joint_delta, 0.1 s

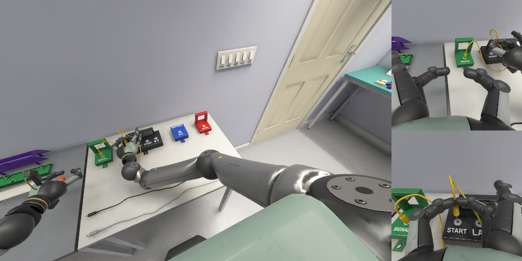R joints 51 -4 -101 56 51 -48 143, 720 124 901, 99 9 -13, 10 -99 4, 0, tips 0 -12 130, 23 77 145, 0 4 132, -23 77 146. L joints 55 82 -97 124 21 -29 161, 574 326 953, 90 -18 -39, -20 -98 -1, 24, tips 0 22 129, 23 -103 129, 0 -20 130, -23 -103 129. Torso joints 751. Base. Camera 128 -28 1478, 63 -27 -73, -39 -92 0

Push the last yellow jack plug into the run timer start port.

R494492497478500511506500t500511493i500500500m500482487r500499500 L500500500500500500500499t500501500i500501501m500500500r500500500 B500500500
